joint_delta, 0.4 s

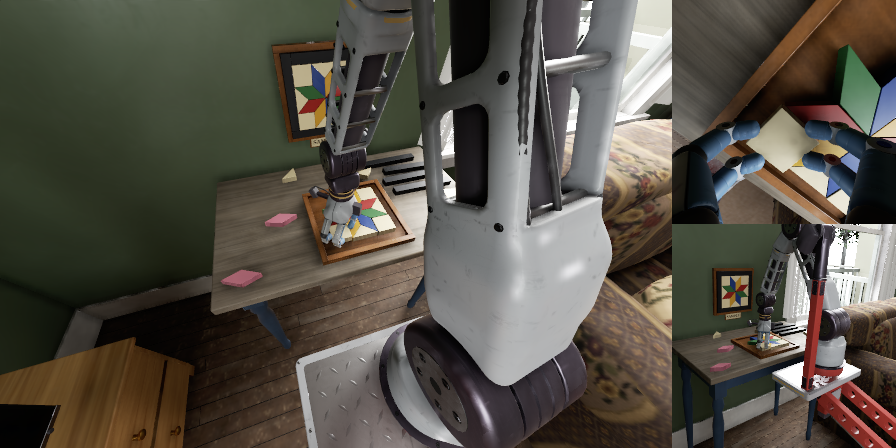R joints -6 25 135 0 20 50, 680 38 32, 0 0 -100, 72 -70 0, 44, tips 19 -31 132, 18 29 131, -18 27 131, -18 -29 131. Torso joints 354. Camera 305 167 541, 62 -19 -76, -29 -96 0

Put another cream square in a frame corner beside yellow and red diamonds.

R503504498500498498485t499515492i501478490m501480491r501523489
